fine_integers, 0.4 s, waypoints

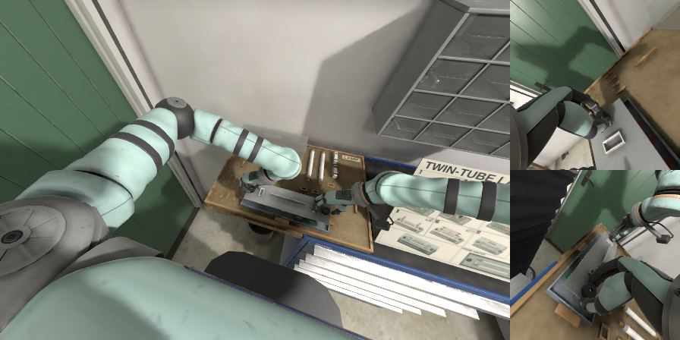R 361 -126 1044, 0 1 -100, 7 100 1, 31, tips 13 18 104, 20 61 105, 5 61 105. L 361 132 1045, 0 0 -100, 11 -99 0, 12, tips 24 -27 103, 20 -56 106, 3 -48 104. Base. Head 18 52. Camera 64 22 1563, 58 19 -79, 31 -95 0
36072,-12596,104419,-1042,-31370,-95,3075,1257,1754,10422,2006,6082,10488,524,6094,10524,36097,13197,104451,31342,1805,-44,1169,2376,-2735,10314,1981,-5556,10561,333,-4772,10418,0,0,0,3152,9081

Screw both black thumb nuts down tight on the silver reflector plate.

35861,-12595,104463,-1452,-31341,-108,3271,1257,1654,10422,2002,6090,10485,521,6109,10525,36282,13236,104622,31339,1708,22,5,2368,-2826,10321,1923,-5542,10563,331,-4870,10417,5,72,3,3141,9076
